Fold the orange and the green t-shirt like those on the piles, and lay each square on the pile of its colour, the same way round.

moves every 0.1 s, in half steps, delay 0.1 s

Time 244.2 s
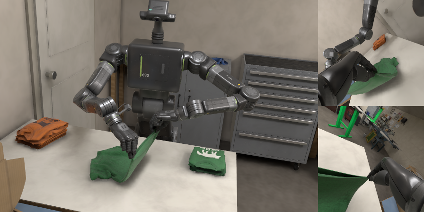C522 R486664531517597484571477434000t508547624i518548624m506546562r490543556l478541551e422641618 L508664590456590498588542476000t513460625i524453625m506450626r490457556l478458551e618626618

R547548486500506502500 L547550486502500504500
R545546487500506502500 L547548486504502503500
R545548487500508502500 L547550486504502503500
R545548487500508502500 L545550487504502503500
R545548489502506502500 L545550487504502503500
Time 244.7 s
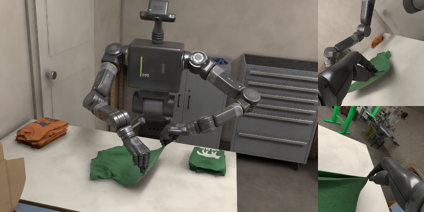C522 R499678526514598484567479429000t508547624i518547624m506546562r490543556l478541551e435644616 L521678586453588502586546477000t513460625i524453625m506450626r490457556l478458551e621631625

R545548489502506502500 L545548487
R545548489500508502500e549486486 L545548487502502504500e499512506
R545548489500508502500e546476482 L545548489504502503500
R541542489500508500500e548472482 L541544489504502503500
R537536489500508500500e555474485 L537538491504502503500
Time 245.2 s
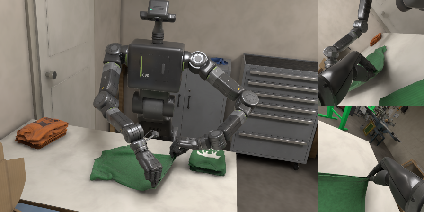C522 R511691523512598486563482425000t508547624i518547624m506546562r490543556l478541551e448641613 L533691582450586506583550478000t513460625i524453625m506450626r490457556l478458551e620635627

R527524493500508502500e549478490 L528528495
R518516496500506502500e540484495 L518518498502500502500
Ri505478485e522492495 L508506499
R500500502t511528485
L500500502
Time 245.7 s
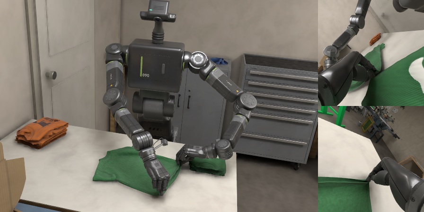C522 R517698521510599486559483421000t508553622i519537620m506547562r490543556l478541551e458637611 L540698580447585509582553478000t513460625i524453625m506450626r490457556l478458551e618638627

hold
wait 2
R498498502
R494498503
hold
hold
